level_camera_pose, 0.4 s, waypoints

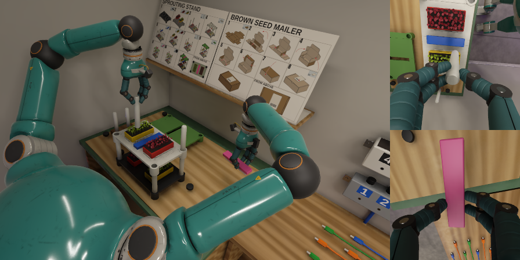R 214 575 640, 0 100 -1, 80 1 60, 23, tips 0 -20 145, 12 20 146, -12 21 147. L -178 399 747, 0 100 0, -67 0 -74, 10, tips 0 13 145, 12 -14 146, -12 -14 147. Base. Camera 768, 5 57 82, 100 -8 0
R553644410500600499580501560023t500500500i500500500m500500500 L456600437500600500433500426010t500500500i500500500m500500500 B500500500

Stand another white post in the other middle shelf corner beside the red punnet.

R554644410500600499580501560009t500514495i500488496m500488496 L468600414501600500433500426000t500484493i500510496m500514494
